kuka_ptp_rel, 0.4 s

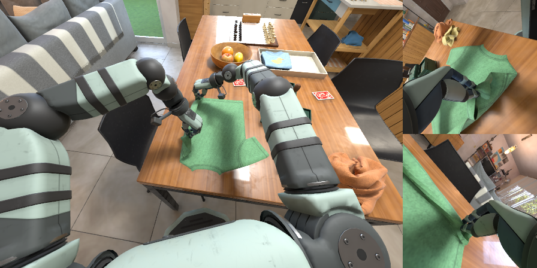R joints 106 4 -16 40 -64 -16 -21, 668 -113 786, 14 20 -97, 44 87 24, 0, tips 12 31 105, 18 42 106, 3 42 106, -11 38 102. L joints 109 11 84 85 65 -35 -119, 435 -39 818, 6 17 -98, 39 90 18, 0, tips 12 -32 105, 19 -43 106, 3 -43 106, -10 -38 103. Torso joints 543. Base. Head -12 55. Camera 126 -15 1265, 56 -12 -82, -21 -98 0

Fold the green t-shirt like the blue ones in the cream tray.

R: PTP_REL {A1 -3.07, A2 4.51, A3 2.80, A4 -2.91, A5 -3.78, A6 1.88, A7 -2.75}
L: PTP_REL {A1 1.71, A2 -9.15, A3 -1.26, A4 -3.61, A5 0.95, A6 2.91, A7 6.63}
